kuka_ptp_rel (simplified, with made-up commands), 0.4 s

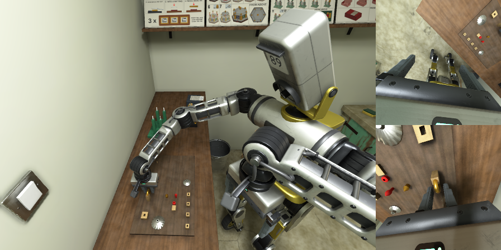R joints 73 29 -89 57 -102 81 -30, 551 -252 48, -5 -9 -99, 86 -50 0, 26. L joints 119 40 -91 107 117 -100 69, 379 140 378, 0 0 -100, 0 -100 0, 110. Torso joints 477. Base. Camera 596 275 809, -36 -71 -61, -88 47 -3

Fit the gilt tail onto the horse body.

R: PTP_REL {A1 -0.07, A2 -0.11, A3 -0.01, A4 -0.23, A5 0.00, A6 -0.05, A7 -0.09}
R: GRIP(19.8)
